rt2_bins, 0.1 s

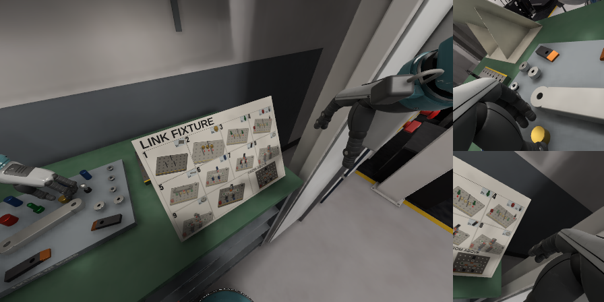R 405 -208 278, 0 0 -100, 100 0 0, 96, tips 15 -12 123, 21 106 124, 4 106 125. L 388 527 51, 0 0 -100, -24 97 0, 33, tips 15 -23 124, 21 -71 125, 4 -71 125. Base. Camera 162 2 477, 72 2 -69, 3 -100 0

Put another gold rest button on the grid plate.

0 128 128 128 128 128 128 0 128 128 128 128 128 128 128 128 128 128 128 125 130 128 126 170 128 128 128 128 128 128 128 128 128 128 128 128
